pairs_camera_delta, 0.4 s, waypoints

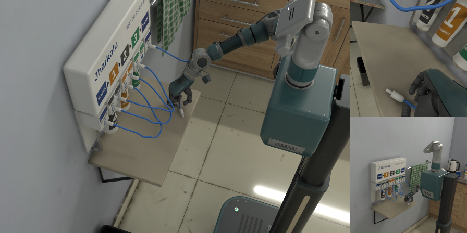R 22 -43 1815, 7 76 65, -94 26 -21, 11, tips 18 28 107, 18 65 107, 6 43 75, -10 41 66, -22 39 60. Camera 1436, 1 -60 -80

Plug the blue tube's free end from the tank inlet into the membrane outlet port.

position x=-3 y=+9 z=+7 rotation rx=-3.7 ry=-2.4 rz=-6.1 grip=-6 thumb thumb_x=+0 thumb_y=+6 thumb_z=-2 index index_x=+1 index_y=-5 index_z=-1 middle middle_x=+0 middle_y=+0 middle_z=-1 ring ring_x=+0 ring_y=+0 ring_z=-1 little little_x=+1 little_y=+0 little_z=+0
